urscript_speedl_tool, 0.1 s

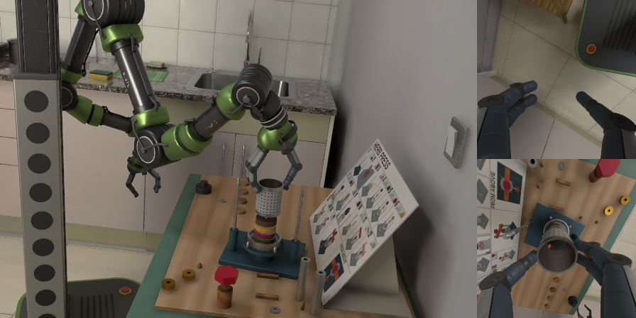R 116 468 1100, -1 100 0, -96 -1 -28, 52, tips 0 -35 145, 12 34 147, -12 34 147. L -281 860 1853, 23 97 8, -92 25 -30, 59, tips 0 39 145, 12 -37 146, -12 -37 146. Base. Camera 1500, 3 35 94, 100 -9 0

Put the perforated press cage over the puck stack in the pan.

speedl(in_tool([0.001, 0.001, 0.045, 0.00, 0.00, 0.00]), a=5) # right
rq_move(180) # right
set_thumb([0.000, 0.000, 0.000]) # right
set_index([0.000, 0.000, 0.000]) # right
set_middle([0.000, 0.000, 0.000]) # right
speedl(in_tool([0.000, 0.000, 0.000, 0.00, 0.00, 0.00]), a=5) # left
rq_move(135) # left
set_thumb([0.000, 0.000, 0.000]) # left
set_index([0.000, 0.000, 0.000]) # left
set_middle([0.000, 0.000, 0.000]) # left
set_base([0.000, 0.000, 0.00])
